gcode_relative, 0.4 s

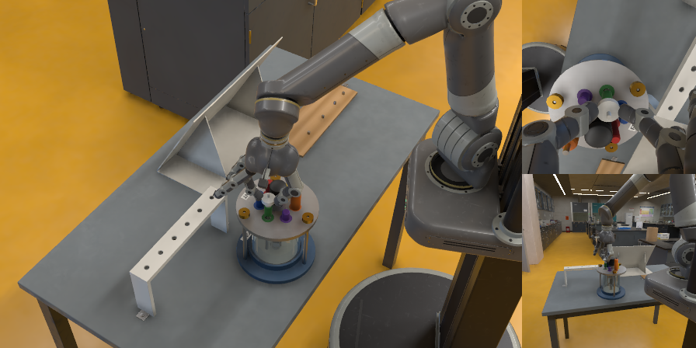R 475 167 254, 6 0 -100, 99 -9 6, 24, tips 0 -25 175, 30 108 170, 0 22 178, -30 98 176. Base. Camera 291 1198 1431, 13 -67 -73, -98 -19 0

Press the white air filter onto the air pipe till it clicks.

G91 G1 X0.0 Y0.1 Z-11.7 A0.0 B0.0 C0.0 S8.9
